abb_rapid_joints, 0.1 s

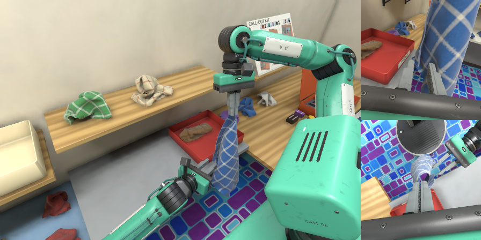R joints 140 40 -98 105 -32 104 90, 383 -149 1245, -24 8 -97, 32 95 0, 2. L joints 54 32 -63 139 43 -40 28, 394 -87 1024, 23 -96 -18, -97 -24 1, 24. Torso joints 546. Base. Camera 65 281 1605, 64 -46 -61, -59 -81 -1
T_ROB_R: MoveAbsJ [139.9,39.5,-98.0,104.7,-31.6,104.0,89.7], vmax, fine, tool0;
T_ROB_R: g_MoveTo 1.8;
T_ROB_L: MoveAbsJ [54.2,32.4,-63.3,139.0,43.1,-40.4,27.8], vmax, fine, tool0;
T_ROB_L: g_MoveTo 23.9;
Set_torso [545.7];
Set_base [0.0,0.0,0.0];

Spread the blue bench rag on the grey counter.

T_ROB_R: MoveAbsJ [139.9,39.5,-98.0,104.6,-31.6,104.0,89.6], vmax, fine, tool0;
T_ROB_R: g_MoveTo 0.0;
T_ROB_L: MoveAbsJ [54.1,30.5,-63.8,137.8,42.2,-40.9,27.9], vmax, fine, tool0;
Set_base [-0.1,-0.1,0.0];
